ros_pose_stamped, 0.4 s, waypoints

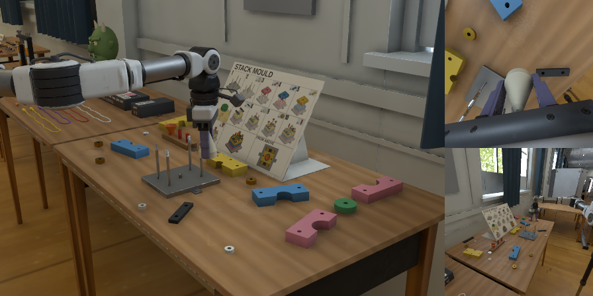R 702 -333 136, 1 -1 -100, -73 -68 0, 45. Base. Camera -32 -1284 564, 60 73 -33, 77 -64 -2
pose: {position: {x: 0.7018, y: -0.3328, z: 0.1360}, orientation: {x: 0.916, y: -0.400, z: 0.006, w: 0.003}}
gripper: {position: 0.0451}
base: {forward: 0.0000, left: 0.0000, turn_left: 0.000}

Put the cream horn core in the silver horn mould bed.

pose: {position: {x: 0.7083, y: -0.2362, z: 0.1612}, orientation: {x: 0.992, y: -0.124, z: 0.004, w: 0.002}}
gripper: {position: 0.0351}
